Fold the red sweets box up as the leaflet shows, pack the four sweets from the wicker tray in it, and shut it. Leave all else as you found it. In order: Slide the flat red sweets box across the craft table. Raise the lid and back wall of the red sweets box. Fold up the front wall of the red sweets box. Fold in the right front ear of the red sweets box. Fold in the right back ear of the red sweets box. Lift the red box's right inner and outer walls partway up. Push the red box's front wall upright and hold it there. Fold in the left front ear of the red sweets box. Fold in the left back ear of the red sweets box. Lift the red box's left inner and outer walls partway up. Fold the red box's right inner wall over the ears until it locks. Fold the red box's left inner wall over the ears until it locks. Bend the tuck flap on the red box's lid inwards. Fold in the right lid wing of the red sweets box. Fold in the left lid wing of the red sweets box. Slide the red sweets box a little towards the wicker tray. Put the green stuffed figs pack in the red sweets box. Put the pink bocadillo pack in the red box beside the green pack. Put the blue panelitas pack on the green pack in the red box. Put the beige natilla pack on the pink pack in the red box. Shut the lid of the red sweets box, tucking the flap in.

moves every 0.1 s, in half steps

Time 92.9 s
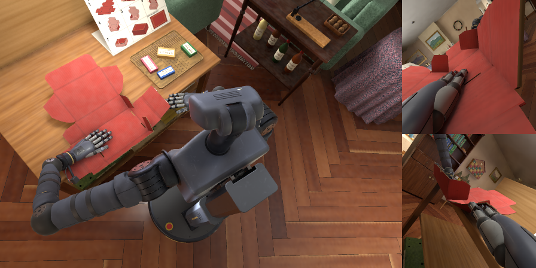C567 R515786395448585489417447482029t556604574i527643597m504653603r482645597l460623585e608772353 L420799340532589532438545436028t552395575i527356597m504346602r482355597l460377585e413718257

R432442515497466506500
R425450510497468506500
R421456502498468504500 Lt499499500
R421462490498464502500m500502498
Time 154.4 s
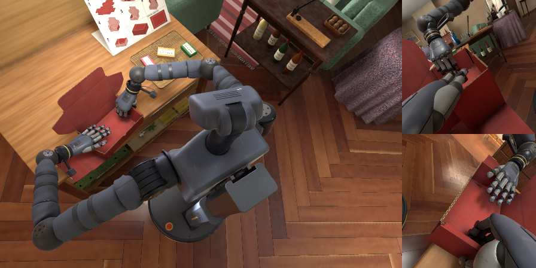C567 R455778384505600507439508421023t515531623i520569625m504570625r488572621l472568609e542718413 L422783337531594516442532425027t553395574i527357597m505349605r482355597l460374579e417716247

R502504504507500495500t502520493i500487497m501492498r500498500l500499500 Ll500502503
R503506506509500495500e492484501 Lt502501500
R503506506509500493500t502522492i500485496m500491497r500498500 Ll500501502
Lt501500500l500501503
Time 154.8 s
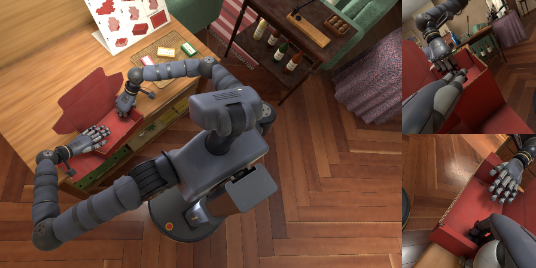C567 R455778384508599511440514421023t515532623i521569625m504570625r488570621l472567609e540715413 L422783337531594516442532425027t552395573i527357597m505349605r482355597l460375582e417716247

R503506506505502494500t502524490i499484495m500490497r500497500
R503506506507502495500 Lt501500501l500502503
R502504504507500495500t503525489i500484495m500490497r500497500 Lt499500501
R500504502505500494500t503525489i500483495m501490497r500497499l500498500 Ll500502502
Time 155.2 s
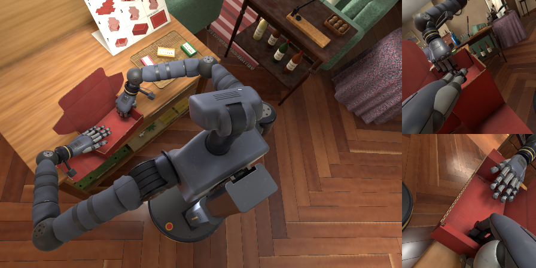C567 R456778385511598515440518422014t515536622i521565624m504566623r488567621l472567609e539714413 L422783337531594517441532426027t552394574i527357597m505349605r482355597l460377585e417716246

R498502502505500494500 Ll500501501
R498500500i499487496m500493499r500497500l500498500 Lt499500500
R496498496504500496500t502520491i500489497r500499500l500498500 Lt501501500
Rr500499500l500498500
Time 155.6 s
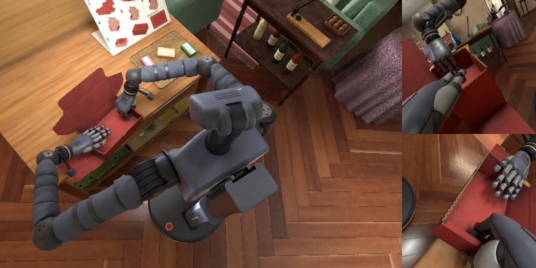C567 R456778385514598517440522423005t515540621i520560623m504561623r488564621l472565609e538713412 L422783337531594517441533426026t549394574i527357597m505349605r482355597l460378586e417716247

Rt503521491i500487496m500495499r500498500l500497500 Lt502501501
Rt503522490m500494498 Lm500497496
Ri499486495l500498500
R498502498t502518493i499490497 Ll500500499
R500504496496500504500t501506498i500497499m500499500l500501500
